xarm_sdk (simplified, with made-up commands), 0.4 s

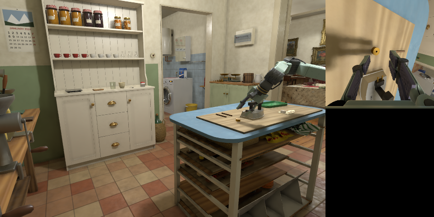R 794 225 869, 54 -22 -81, 75 -31 59, 46. Base. Camera 698 1400 1129, 47 -86 -22, -88 -48 -3
arm.set_servo_cartesian([794.0, 224.7, 868.8, 143.9, 0.1, 67.8])
arm.set_gripper_position(324)
base.move(0.0, 0.0, 0.0)

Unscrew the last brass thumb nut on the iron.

arm.set_servo_cartesian([792.4, 223.1, 892.3, 148.0, -7.9, 54.8])
base.move(0.1, 0.1, 0.0)
